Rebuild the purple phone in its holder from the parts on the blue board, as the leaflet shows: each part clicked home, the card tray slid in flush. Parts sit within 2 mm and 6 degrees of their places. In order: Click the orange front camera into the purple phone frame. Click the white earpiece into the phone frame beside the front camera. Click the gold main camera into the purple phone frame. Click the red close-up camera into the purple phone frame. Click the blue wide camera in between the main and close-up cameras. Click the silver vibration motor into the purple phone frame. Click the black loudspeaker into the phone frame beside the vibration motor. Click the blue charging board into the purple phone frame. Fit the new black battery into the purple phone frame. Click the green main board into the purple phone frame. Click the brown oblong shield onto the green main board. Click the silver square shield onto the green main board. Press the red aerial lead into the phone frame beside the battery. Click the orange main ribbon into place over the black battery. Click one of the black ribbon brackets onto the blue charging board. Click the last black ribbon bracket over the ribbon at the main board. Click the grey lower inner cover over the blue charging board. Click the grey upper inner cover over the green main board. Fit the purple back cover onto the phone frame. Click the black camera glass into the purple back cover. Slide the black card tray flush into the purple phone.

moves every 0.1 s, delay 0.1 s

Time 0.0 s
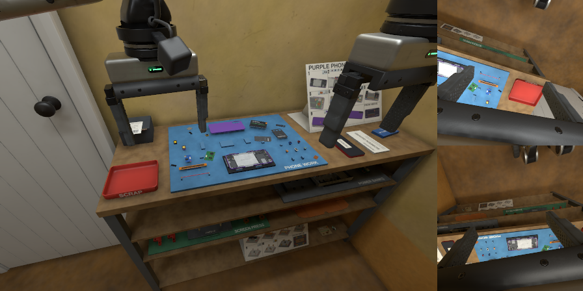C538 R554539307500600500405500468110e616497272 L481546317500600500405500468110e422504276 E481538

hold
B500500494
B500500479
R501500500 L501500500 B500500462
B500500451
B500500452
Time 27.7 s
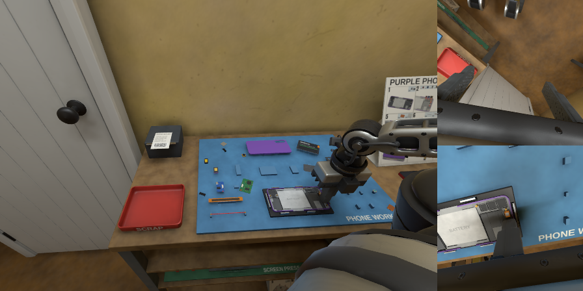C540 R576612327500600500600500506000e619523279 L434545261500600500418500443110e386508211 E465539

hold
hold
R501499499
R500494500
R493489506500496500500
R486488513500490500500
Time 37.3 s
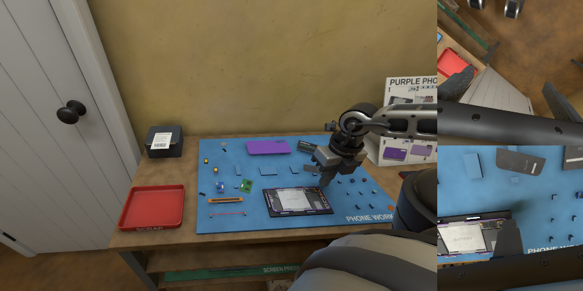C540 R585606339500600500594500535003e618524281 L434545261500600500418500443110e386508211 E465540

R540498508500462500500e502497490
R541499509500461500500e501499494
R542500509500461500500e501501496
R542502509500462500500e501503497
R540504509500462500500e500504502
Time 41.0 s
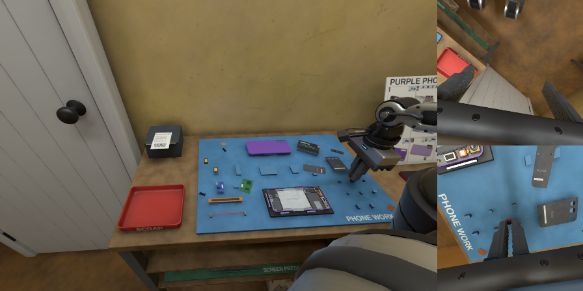C540 R595605341500600500494500600008e619524279 L434545261500600500418500443110e386508211 E465539

R452501489
R453504489
R460506491500501500500
R469506493
R480506495
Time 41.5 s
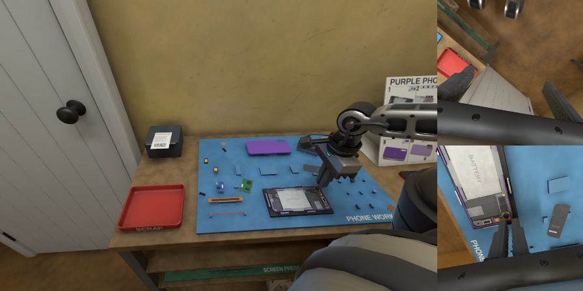C540 R573607336500600500494500600008e617525286 L434545261500600500418500443110e386508211 E465539

R490506497
R496504499
hold
hold
hold
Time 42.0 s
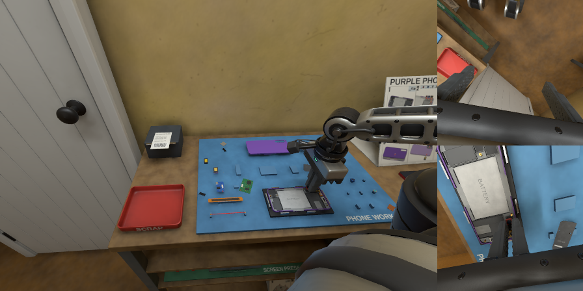C540 R569609335500600500494500600008e616526288 L434545261500600500418500443110e386508211 E465539

R500503500
R500505500
R501505500
R501503500
R500502500
R500501500500500500507
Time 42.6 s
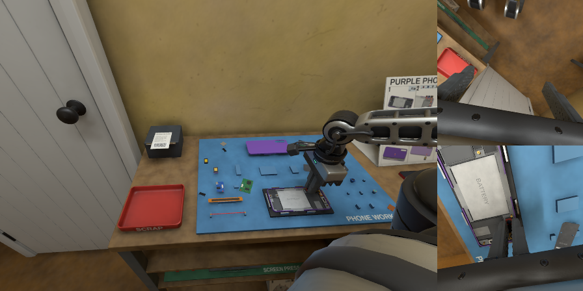C540 R569611335500600500494500600008e616526289 L434545261500600500418500443110e386508211 E465539

R500500500
hold
hold
hold
R500497500
R500494500
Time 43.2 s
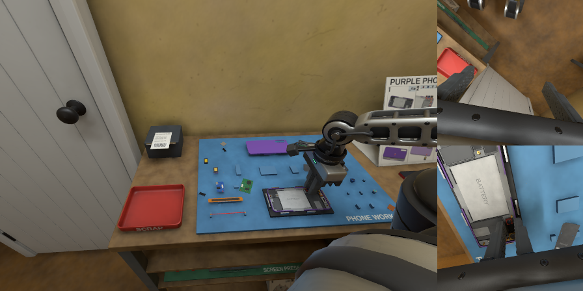C540 R569611335500600500494500600015e616526289 L434545261500600500418500443110e386508211 E465539

hold
hold
R500500500
R500500500500500500485
hold
hold
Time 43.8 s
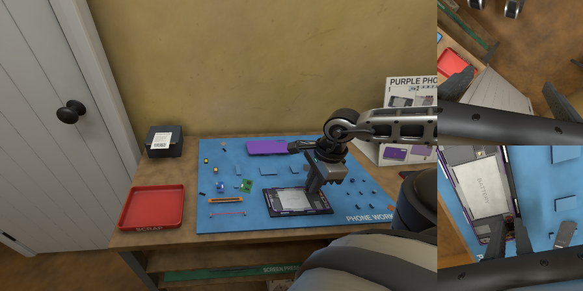C540 R569610335500600500494500600000e616526289 L434545261500600500418500443110e386508211 E465539

hold
R500501500
R500504500
R500506500
R501506500
R501506500
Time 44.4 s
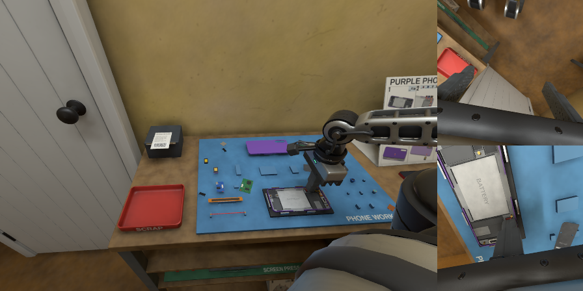C540 R569611335500600500494500600000e616526289 L434545261500600500418500443110e386508211 E465540

hold
hold
R501500500
R502495500
R506490501
R513488503e504501488
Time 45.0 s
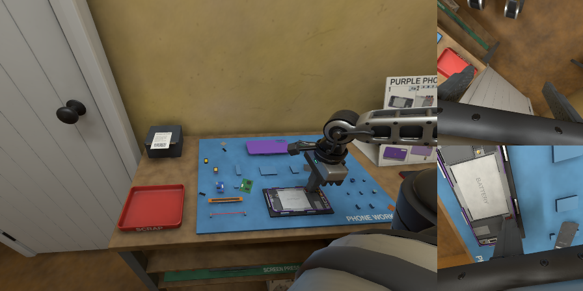C540 R571609335500600500494500600000e616525288 L434545261500600500418500443110e386508211 E465540

R524490507
R533493510500499500521
R539495512
R543498513500500500500
R544501513
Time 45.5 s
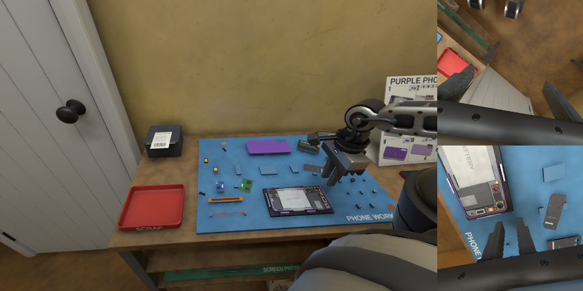C540 R587605340500600500494500600021e618524281 L434545261500600500418500443110e386508211 E465539

R543504512e501503497
R536506510e501506499
R527508508
R516508505
R508507503
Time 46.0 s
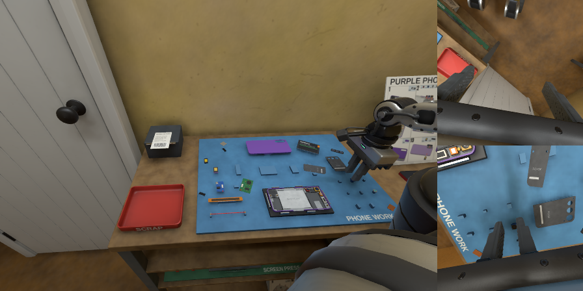C540 R606608346499600500494500600021e618525281 L434545261500600500418500443110e386508211 E465539

R503504501
hold
hold
R501504500
R501508500
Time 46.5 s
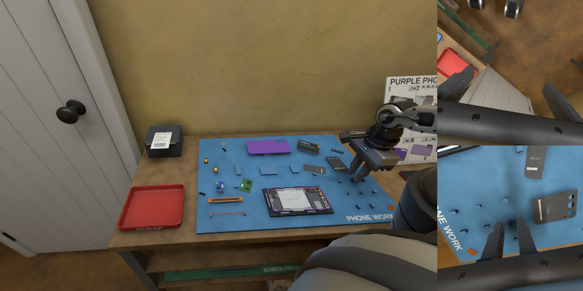C540 R607610346500600500494500600021e618526281 L434545261500600500418500443110e386508211 E465539

R501508500
R501506500
R500504500
R500503500
hold
